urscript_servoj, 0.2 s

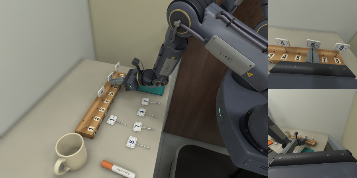R joints 30 13 -18 136 93 70 16, 409 -266 281, 82 55 -15, 55 -83 1, 110. L joints -26 78 -4 91 38 -60 155, 628 -8 62, 93 6 -36, 7 -100 0, 2. Torso joints 540. Camera 349 544 553, 23 -72 -66, -94 -34 3
servoj([0.5249, 0.2231, -0.3143, 2.3661, 1.6148, 1.2300, 0.2822]) # right
rq_move(0) # right
servoj([-0.4513, 1.3549, -0.0663, 1.5954, 0.6655, -1.0545, 2.7031]) # left
rq_move(251) # left
set_torso([0.540])

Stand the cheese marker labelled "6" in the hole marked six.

servoj([-0.4463, 1.3680, -0.0668, 1.5871, 0.6588, -1.0582, 2.7086]) # left
rq_move(255) # left
